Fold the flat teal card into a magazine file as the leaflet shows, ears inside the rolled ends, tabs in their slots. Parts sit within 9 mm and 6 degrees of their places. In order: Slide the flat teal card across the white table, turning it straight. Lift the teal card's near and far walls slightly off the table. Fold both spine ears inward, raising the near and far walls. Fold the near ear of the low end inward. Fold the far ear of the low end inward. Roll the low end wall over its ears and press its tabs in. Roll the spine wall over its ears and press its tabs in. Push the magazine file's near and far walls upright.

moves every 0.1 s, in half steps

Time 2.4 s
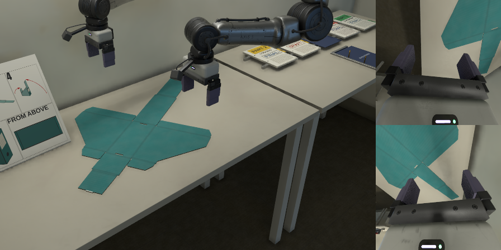C534 R427638560500600500435500576094e472582628 L509637499500600500435500576094e586591528

hold
B501500502
B502500506
B504500513
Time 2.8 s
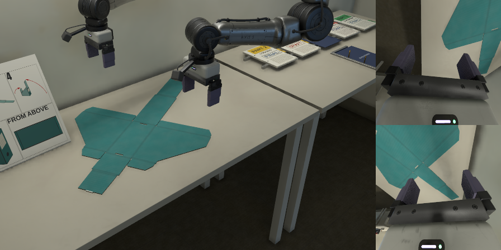C534 R427638558500600500434500575094e471582627 L510637498500600500434500575094e586591528

B507500520
B510500526
B513500532
B515499539
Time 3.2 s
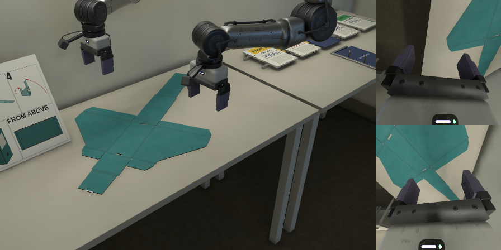C534 R428638543500600500428500569094e466582617 L515637491500600500428500569094e588591527

B517498545
B520498550
B523497554
B525495559
